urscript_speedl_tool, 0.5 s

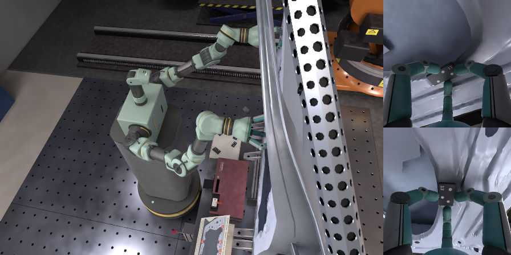R 220 821 506, 97 1 -25, -10 -89 -45, 30, tips 0 -26 133, 20 12 133, -17 10 132. L 322 792 971, 99 1 -15, 15 0 99, 31, tips 0 23 131, 21 -10 132, -21 -10 133. Base. Camera 2492, -7 83 56, 100 9 0

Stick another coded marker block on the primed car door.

speedl(in_tool([0.000, -0.001, 0.004, 0.00, 0.00, 0.00]), a=5) # right
rq_move(228) # right
set_thumb([0.000, 0.000, 0.000]) # right
set_index([0.000, 0.000, 0.000]) # right
set_middle([0.001, -0.002, -0.002]) # right
speedl(in_tool([-0.001, 0.000, -0.001, 0.02, -0.01, 0.00]), a=5) # left
rq_move(226) # left
set_thumb([0.000, 0.000, 0.000]) # left
set_index([0.000, 0.000, 0.000]) # left
set_middle([0.000, 0.000, 0.000]) # left
set_base([0.000, 0.000, 0.000])
